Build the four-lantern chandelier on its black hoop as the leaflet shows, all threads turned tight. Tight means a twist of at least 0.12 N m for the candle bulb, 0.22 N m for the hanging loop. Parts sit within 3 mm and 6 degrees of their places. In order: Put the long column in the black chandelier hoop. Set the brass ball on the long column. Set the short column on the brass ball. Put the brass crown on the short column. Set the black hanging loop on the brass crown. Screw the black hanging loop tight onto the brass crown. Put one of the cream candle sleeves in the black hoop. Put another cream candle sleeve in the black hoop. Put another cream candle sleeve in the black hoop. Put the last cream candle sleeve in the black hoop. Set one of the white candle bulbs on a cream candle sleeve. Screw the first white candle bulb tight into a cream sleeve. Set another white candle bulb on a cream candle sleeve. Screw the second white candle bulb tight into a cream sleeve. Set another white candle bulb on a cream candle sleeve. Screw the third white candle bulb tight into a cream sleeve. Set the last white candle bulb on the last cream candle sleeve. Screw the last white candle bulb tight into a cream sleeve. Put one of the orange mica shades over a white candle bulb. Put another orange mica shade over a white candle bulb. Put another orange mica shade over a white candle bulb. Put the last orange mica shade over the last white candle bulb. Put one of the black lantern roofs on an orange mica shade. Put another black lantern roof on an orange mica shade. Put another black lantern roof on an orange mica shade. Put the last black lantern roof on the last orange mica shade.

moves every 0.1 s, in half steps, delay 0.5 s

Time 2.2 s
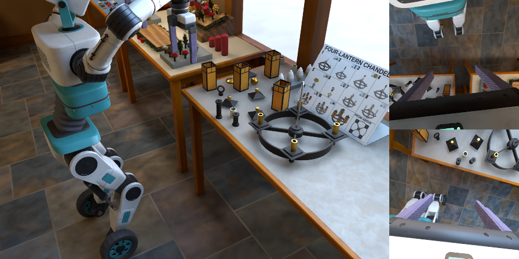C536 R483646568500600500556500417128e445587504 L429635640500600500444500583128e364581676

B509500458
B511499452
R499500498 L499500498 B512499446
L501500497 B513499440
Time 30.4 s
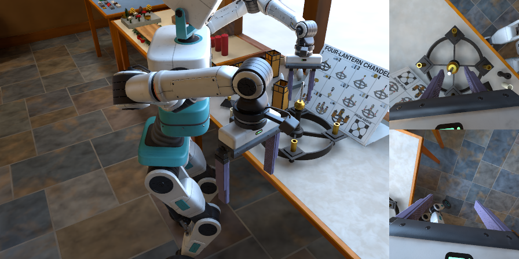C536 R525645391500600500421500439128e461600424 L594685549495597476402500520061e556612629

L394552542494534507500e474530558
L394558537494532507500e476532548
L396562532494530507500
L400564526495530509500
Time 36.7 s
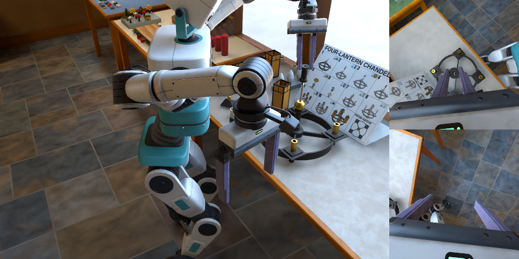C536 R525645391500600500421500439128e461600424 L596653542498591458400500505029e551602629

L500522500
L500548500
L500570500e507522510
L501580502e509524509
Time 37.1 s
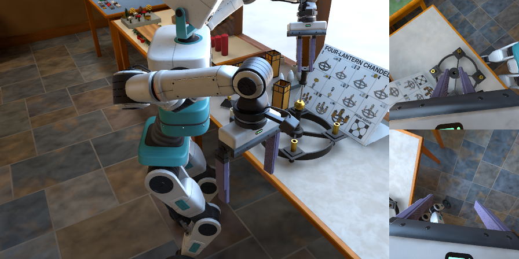C536 R525645391500600500421500439128e461600424 L596654542498591458400500504029e551603630

L500568500
L498548501500500500523
L498526501
L500510500
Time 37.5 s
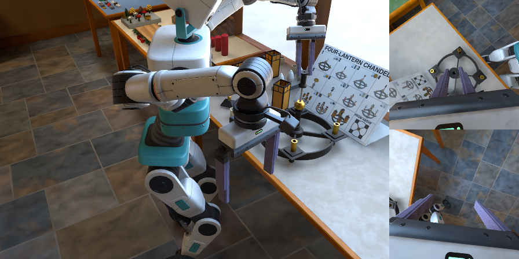C536 R525645391500600500421500439128e462600424 L596661542498591458400500504029e552606631

L500502500
hold
L500500500
hold
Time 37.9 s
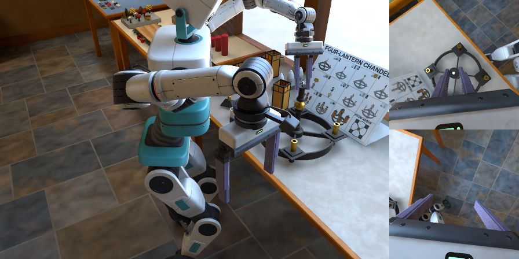C536 R525645391500600500421500439128e462600425 L596675542498591458400500504030e554610632

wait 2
L501482506500498500500
L499464516500496500500
L491458537500492500500
L481466559501490502500
L470480588500486500500
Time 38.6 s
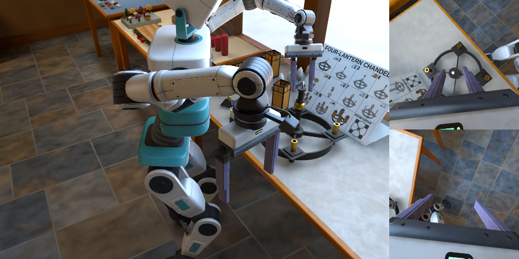C536 R525645391500600500421500439128e461600424 L596675542498591458400500504052e554610632

L460496610500484500500e433498599
L453506620501484502500
L451512619501484502532
L451518619501486502500
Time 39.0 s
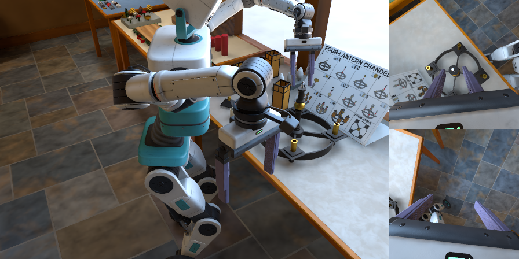C536 R525646391500600500421500439128e462600424 L594668548500591458400500500052e549607639

L450520622503488501500
L450520622503488501500e404558574
L450520622503490503500e403562562
L449518620503492503500
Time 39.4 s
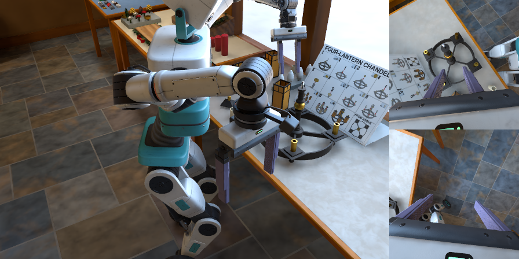C536 R525645391500600500421500439128e462600424 L585668572505591458401500488052e533610662

L450518622503492503500
L450520622503490503500
L450522622503490503500
L449526620503492501500
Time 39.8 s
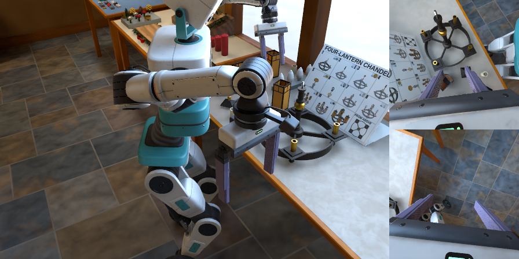C536 R525645391500600500421500439128e462600424 L574671598510591459402501478084e512623679

L449530620503492501500e428584491
L450540617503490503500e432574485
L452550612502488504500e428546482
L453564605502488504500e417514483
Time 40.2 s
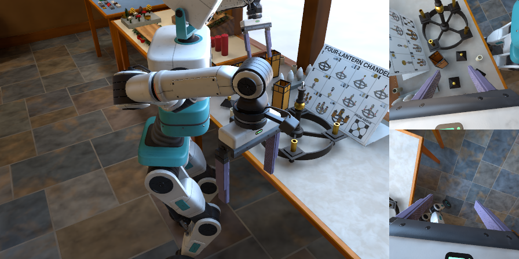C536 R525645391500600500421500439128e462600424 L564675624512591460404500471084e491643685

L454572598503488501500e419494482
L459580584503486501500e429498479
L466588570503486501500e446510478
L473600556502484499500e459520477
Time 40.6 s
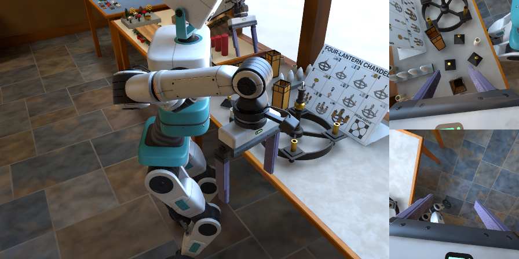C536 R525645391500600500421500439128e461600424 L553683649515591461407500464084e475659682

L477606546500484500500e463522477
L481592531500486500500e475516483
L489568518502490499500e483512488
L493542510502494499500e490510492
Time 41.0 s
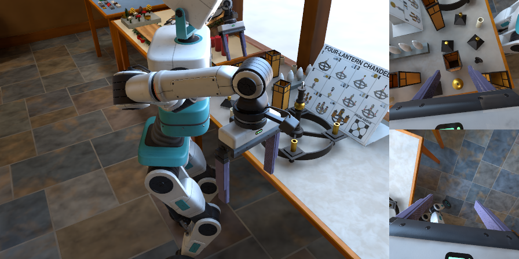C536 R525645391500600500421500439128e462600424 L544699668519591462411500455084e460660678

L497524503
L498510501
hold
hold
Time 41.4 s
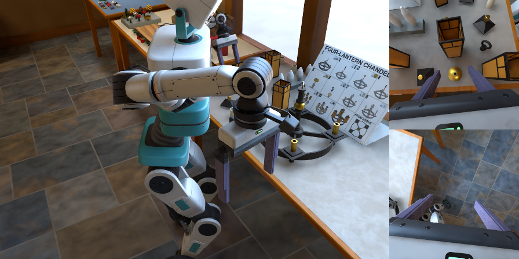C536 R525645391500600500421500439128e462600424 L539720677523590464416499446084e454664674

L500500500
L500502500
L503514497500498500500
L506528493
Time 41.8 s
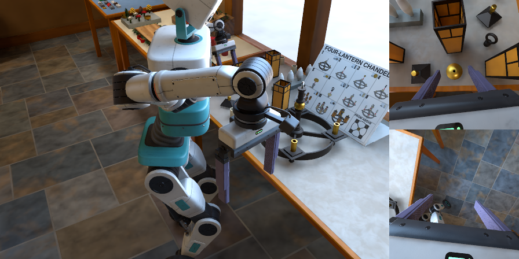C536 R525645391500600500421500439128e462600424 L538725678523591465417500445084e453664673

L505532491
L506528493500500500460
L504516494500500500460
L501506497500500500460
hold
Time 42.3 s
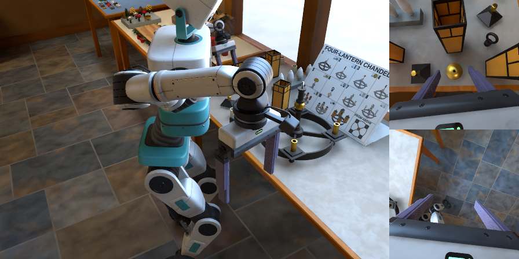C536 R525645391500600500421500439128e462600424 L539727677524591465417500444084e453665673

L500500500500500500460
L500500500500500500490
L500500500500500500490
L500500500500500500490
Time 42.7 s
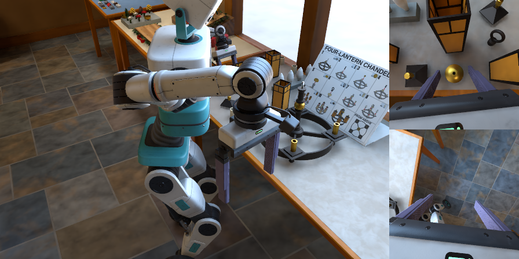C536 R525645391500600500421500439128e462600424 L540732676524591465417500444080e454665673

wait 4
L500478500e499504498
L500450500e497498499
L499422498500502500500e502490504
L500402496e506484508
L500394496e511486510
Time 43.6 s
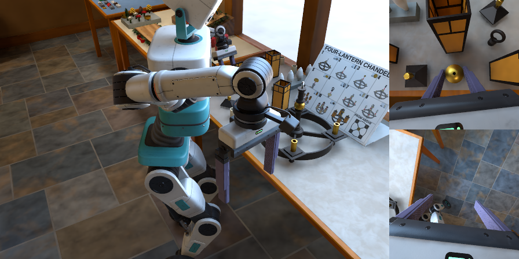C536 R525645391500600500421500439128e462600424 L540732676523591465417500444056e454665673

L501396493498502501500e517484514
L502398486498504501500e516470517
L503404479500506500500e513448518
L509412463500506500500e515448518
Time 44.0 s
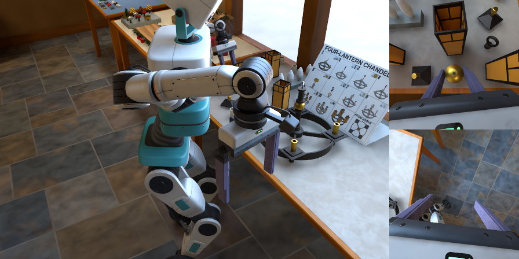C536 R525645391500600500421500439128e461600424 L540719676524591465417500444056e453663674

L515424447498506501500
L525444425498508501500
L536462405498508501500
L544472390499508498500
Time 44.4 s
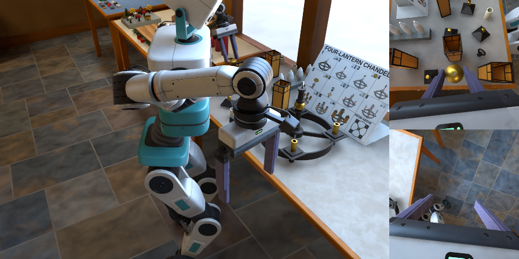C536 R525645391500600500421500439128e461600424 L540696674523591465416500446056e456656677

L549478385499508498500e568480520
L551478385497506499500e579478519
L553476386497506499500e591470516
L555474385
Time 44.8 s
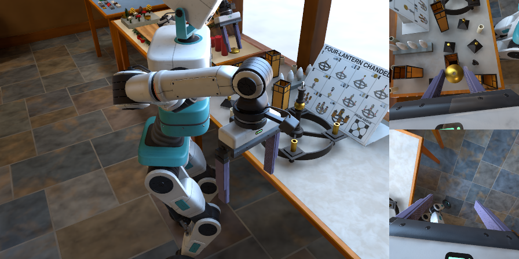C536 R525645391500600500421500439128e461600424 L544682660520591464413500450056e463650681

L557474384497504499500
L558474386497506499500
L558474386
L558474386498504496500
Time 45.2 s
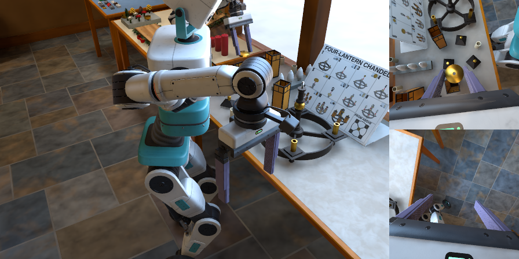C536 R525645391500600500421500439128e461600424 L555676635518591463411500455056e481644685

L558474386498504496500
L558474386497504499500
L558474386497504499500e602456429
L556474387499504498500e592456421
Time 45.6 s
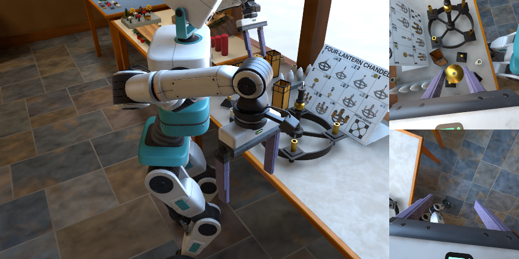C536 R525645391500600500421500439128e461600424 L566671610516591462409499458056e507634682

L555474389498504496500e582460414
L548480403498504496500
L538484424
L526490451499502498500
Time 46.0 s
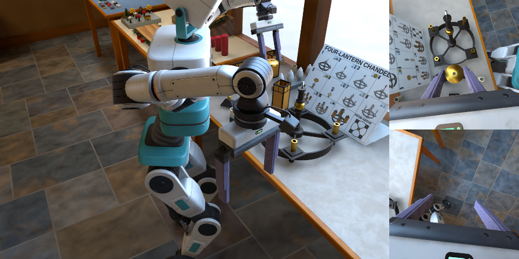C536 R525645391500600500421500439128e461600424 L578666585515591461408499462056e532625669

L517494475
L508498490
hold
hold
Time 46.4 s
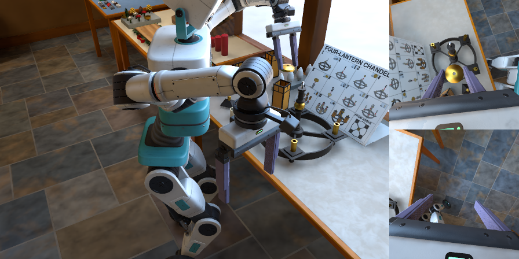C536 R525645391500600500421500439128e461600424 L588661563514591461406499465056e547618652

hold
L508500483499500498500
L514500463
L520500443
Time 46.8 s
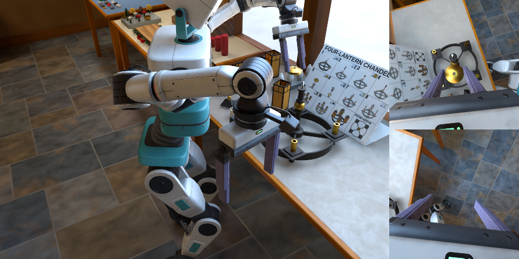C536 R525645391500600500421500439128e462600424 L591660557514591460406499465056e549618649

L525502434
L518508448
L511512471
L506510489
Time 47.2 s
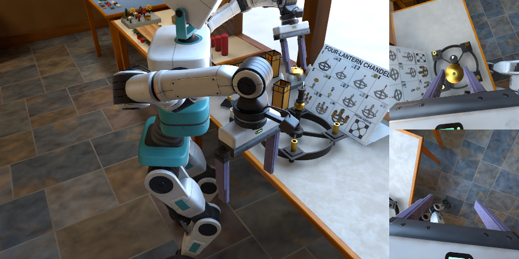C536 R525645391500600500421500439128e462600424 L592660553515591460406500466056e551617646

L501508497
L500510500
L500510500
L500508500
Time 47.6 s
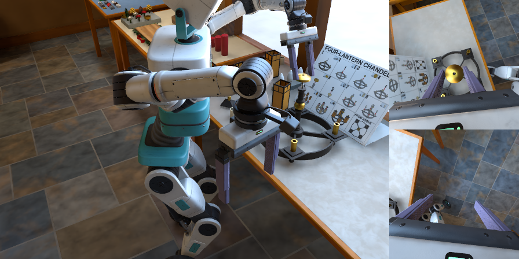C536 R525646391500600500421500439128e462600424 L596662542515591461406500465056e556617636

hold
hold
hold
L501510502
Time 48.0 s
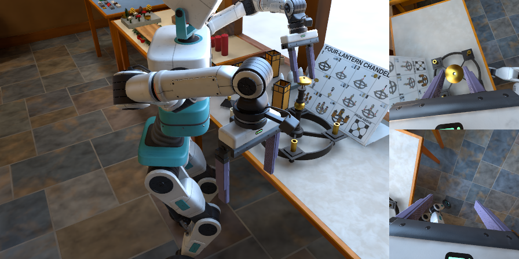C536 R525645391500600500421500439128e462600424 L597664542515591460406500466056e556618636

L501522502
L503526501
L503526501500500500522
L503530501503500501500
L503524501
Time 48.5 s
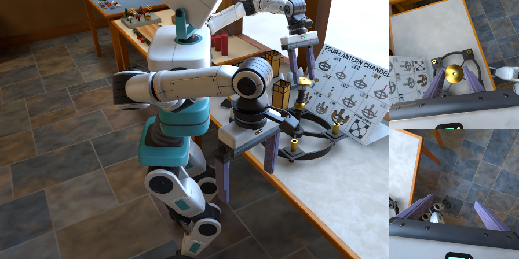C536 R525645391500600500421500439128e462600424 L597665542515591460406500466056e556618636

hold
hold
hold
hold
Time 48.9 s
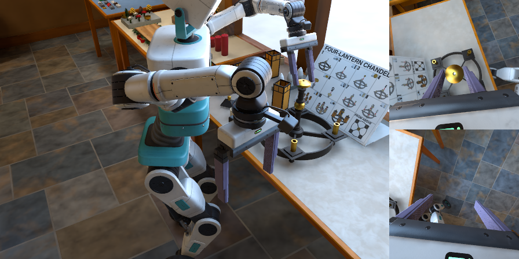C536 R525645391500600500421500439128e461600424 L596669542515590460406500466056e556621637

hold
hold
L498486505500504500500
L494470511497512499500
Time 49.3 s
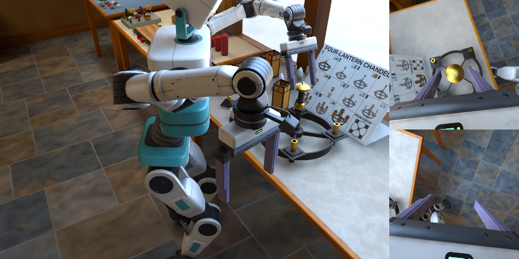C536 R525645391500600500421500439128e462600424 L597670542515591460406500465078e556621637

L482468528493528499500
L470476545490544498500
L456492562488554499500e474532563
L444506576487560501500e467538568
L437518584486564504500
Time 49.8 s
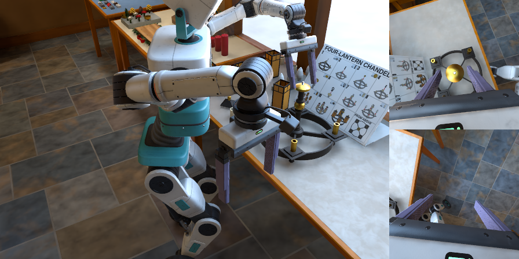C536 R525646391500600500421500439128e462600424 L596667543514590459405500469078e556620638

L434526587486564504462
L432534588487564506500
L430540589488564508500
L430544589489564509500
